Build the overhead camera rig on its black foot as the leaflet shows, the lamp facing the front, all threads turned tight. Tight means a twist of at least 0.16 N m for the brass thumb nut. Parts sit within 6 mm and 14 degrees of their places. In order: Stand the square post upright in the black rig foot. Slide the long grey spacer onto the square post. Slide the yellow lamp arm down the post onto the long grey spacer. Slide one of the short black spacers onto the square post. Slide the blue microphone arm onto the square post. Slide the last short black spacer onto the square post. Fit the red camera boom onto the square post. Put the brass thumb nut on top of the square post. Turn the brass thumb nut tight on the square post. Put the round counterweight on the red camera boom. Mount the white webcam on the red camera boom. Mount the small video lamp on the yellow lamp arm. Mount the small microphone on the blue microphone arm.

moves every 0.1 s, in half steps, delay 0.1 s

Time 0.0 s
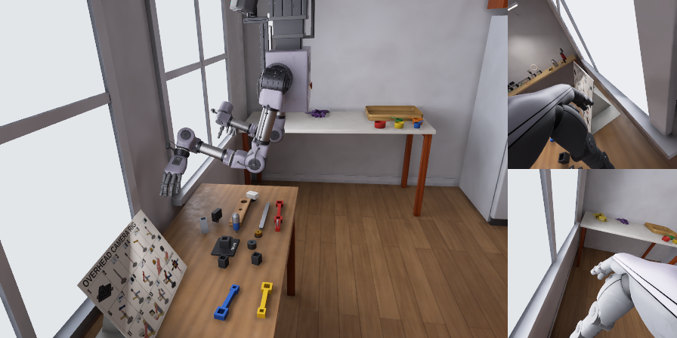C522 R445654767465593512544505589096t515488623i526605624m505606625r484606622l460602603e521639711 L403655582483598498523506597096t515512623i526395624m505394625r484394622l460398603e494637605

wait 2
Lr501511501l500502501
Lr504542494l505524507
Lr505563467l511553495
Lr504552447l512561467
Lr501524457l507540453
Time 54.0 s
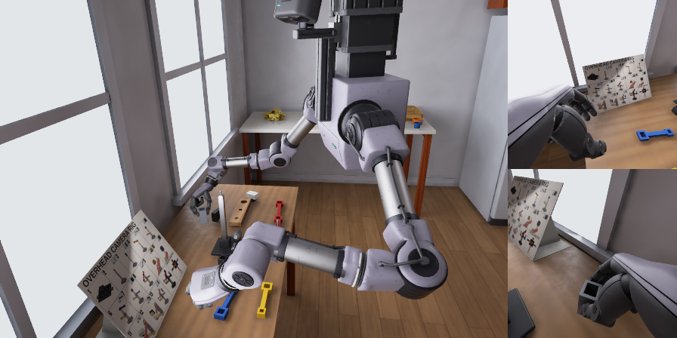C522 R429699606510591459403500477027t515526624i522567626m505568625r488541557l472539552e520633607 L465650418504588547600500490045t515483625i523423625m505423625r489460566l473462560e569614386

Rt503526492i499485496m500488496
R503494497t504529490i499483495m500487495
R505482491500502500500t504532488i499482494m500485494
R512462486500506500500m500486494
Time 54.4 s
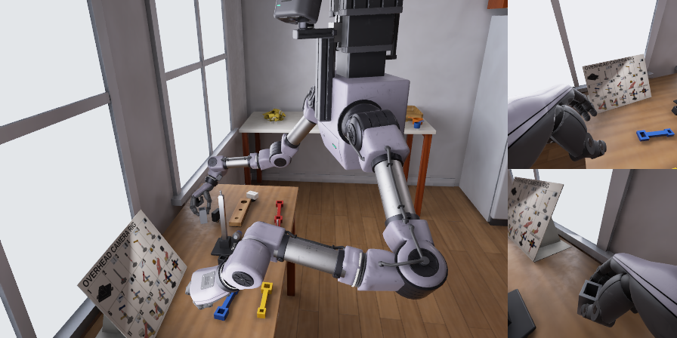C522 R429699606510591459403500477026t515526624i522567626m505567625r488543556l472540551e520633607 L465650418504588547600500490045t515483625i523423625m505423625r489460566l473462560e569614386

R518440479500508500500t504530489i499483495
R525420471500510500500i499484495m500487495
R530406463497514500500
R533400460497516500500t504528490
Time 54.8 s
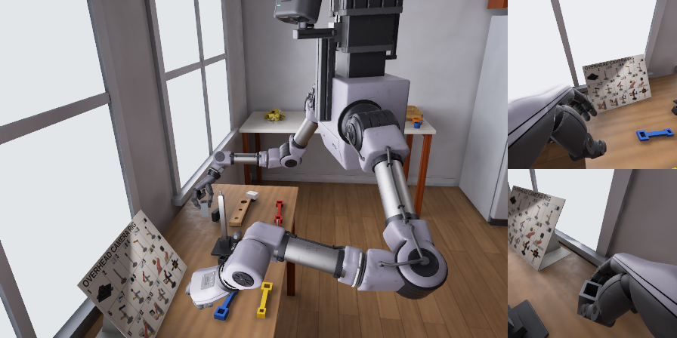C522 R433685601507591459401500483026t515526624i522567626m505567625r488543556l472540551e531636611 L465650418504588547600500490045t515483625i523423625m505423625r489460566l473462560e569614386

R534398458497514500500m500488495
R534398455497514500500t504527490i499485495
R535400454497516500500t503527491
R539404452498518499500m500488496
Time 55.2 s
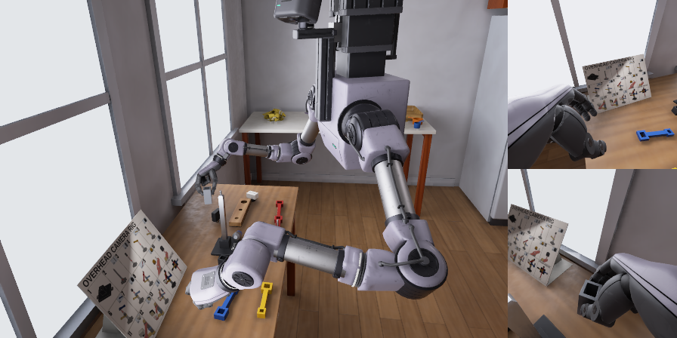C522 R440665592502590457400499494026t515526624i522567626m505567625r488543556l472540551e543635618 L465650418504588547600500490045t515483625i523423625m505423625r489460566l473462560e569614386

R542406449498518499500
R544412443497520500500t504528490m500488495
R547422437497520500500
R547444440497520500500
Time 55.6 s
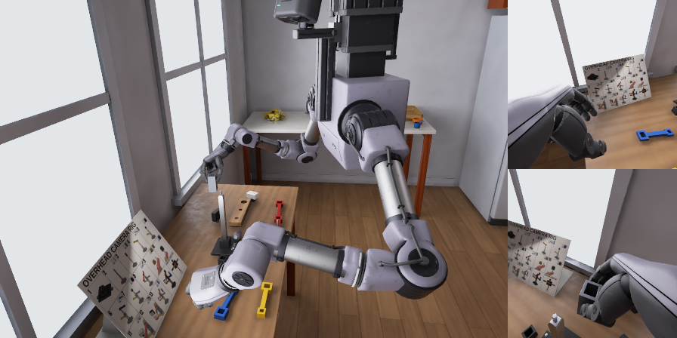C522 R448646582495590457400499508026t515526624i522567625m505567625r488543556l472540551e549635620 L465650418504588547600500490045t515483625i523423625m505423625r489460566l473462560e569614386

R540468448497518500500
R530496460498514499500
R518518473500508497500
R509528487
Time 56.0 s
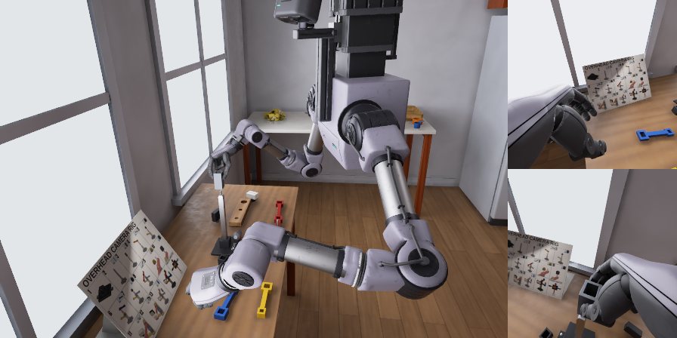C522 R456641572490590457402499520026t515526624i522567625m505567625r488543556l472540551e551645603 L465650417504588547600500490045t515483625i523423625m505423625r489460566l473462560e569614386

R503526497500500500500
R499516502
hold
R500502500
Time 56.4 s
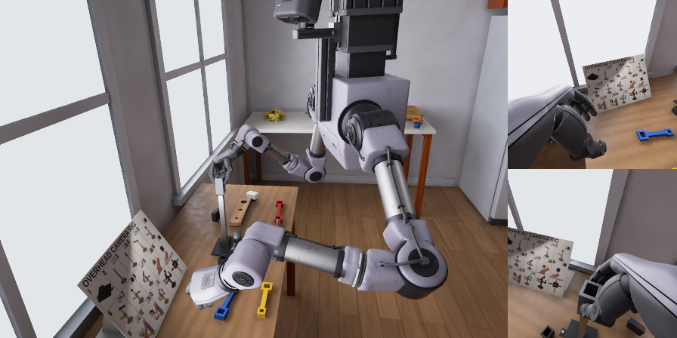C522 R456645571490590457402499521026t516526624i522567625m505567625r488543556l472540551e554647596 L465650418504588547600500490045t515483625i523423625m505423625r489460566l473462560e569614386

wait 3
R500502500
R498506499
R498510499
R498512499
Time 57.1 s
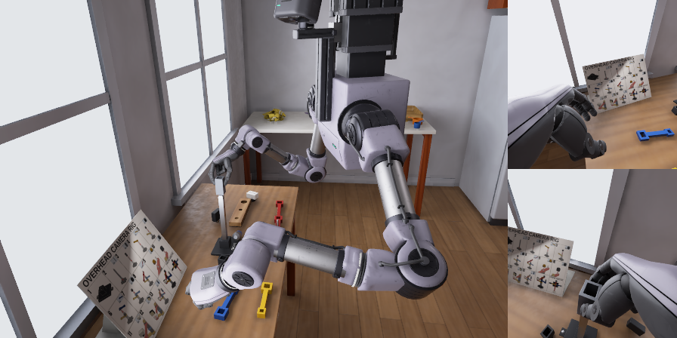C522 R456646571490590457402499521026t516526624i522567625m505567625r488543556l472540551e554647596 L465650418504588547600500490045t515483625i523423625m505423625r489460566l473462560e569614386

R500512500
R500512500
R500512500
R500512500
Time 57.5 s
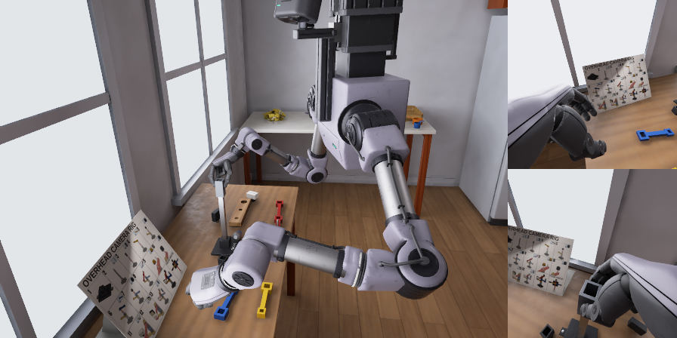C522 R456648571490590457402499521026t516526624i522567625m505567625r488543556l472540551e555648595 L465650418504588547600500490045t515483625i523423625m505423625r489460566l473462560e569614386

R500508500
R500504500
hold
Rt502528490
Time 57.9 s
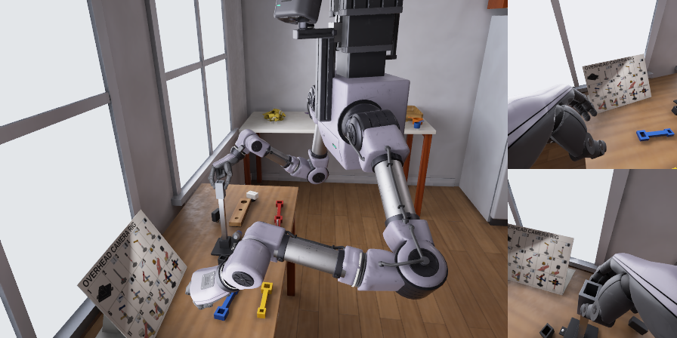C522 R456650571490590457402499521026t515526624i522567625m505567625r488543556l472540551e556648594 L465650418504588547600500490045t515483625i523423625m505423625r489460566l473462560e569614386

hold
R499506502
R500518500
R500536500
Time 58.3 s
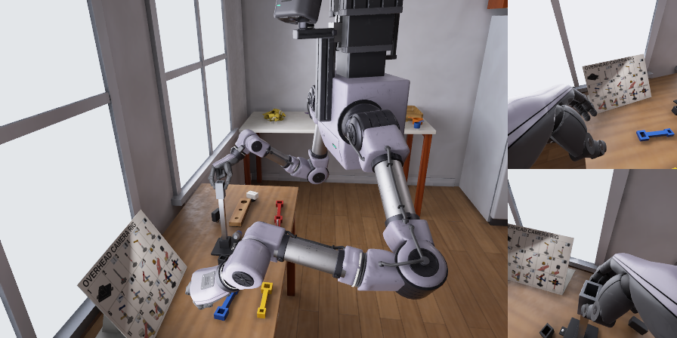C522 R456651571490590457402499521026t514526624i522567625m505567625r488543556l472540551e557648594 L465650418504588547600500490045t515483625i523423625m505423625r489460566l473462560e569614386

R500554500
R500568500
R500578500t504529489i499484495
R500580500
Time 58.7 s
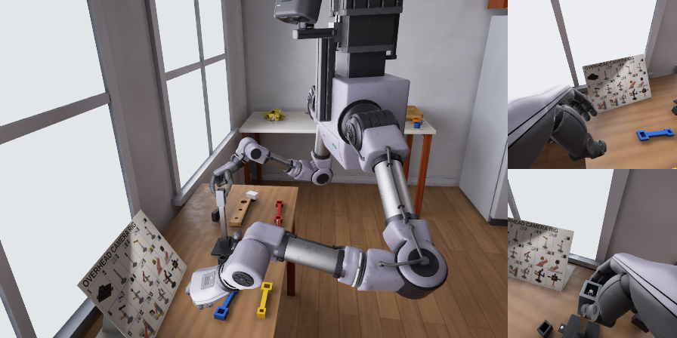C522 R456661571490590457402499521026t514526624i522567625m505567625r488543556l472540551e561649591 L465650418504588547600500490045t515483625i523423625m505423625r489460566l473462560e569614386

R500582500
R502582501
R500580500
R500578500
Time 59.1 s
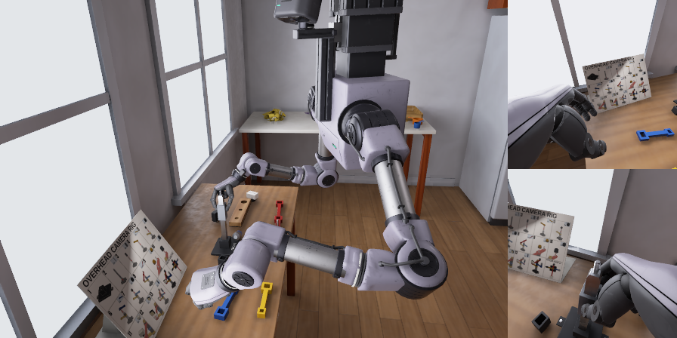C522 R456677571490589456402499521026t514526624i522567625m505568625r488543556l472540551e565650587 L465650418504588547600500490045t515483625i523423625m505423625r489460566l473462560e569614386

R500578500
R500570500
R500558500t505530489m500487495
R499540502
